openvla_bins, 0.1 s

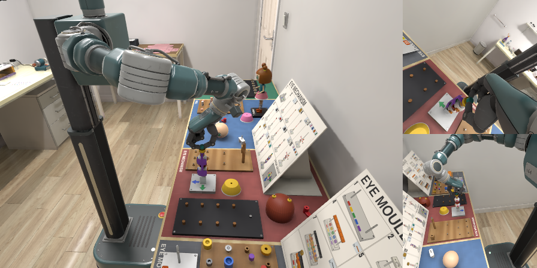R 1 48 820, 3 85 52, -99 9 -10, 3, tips 18 34 107, 19 59 109, 6 45 63, -10 43 56, -22 42 51. Base. Camera 615, -4 -85 -52

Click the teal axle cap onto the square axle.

128 129 128 128 128 128 0 128 128 128 128 128 128 128 128 128 128 128 128 128 128 128 128 128 128
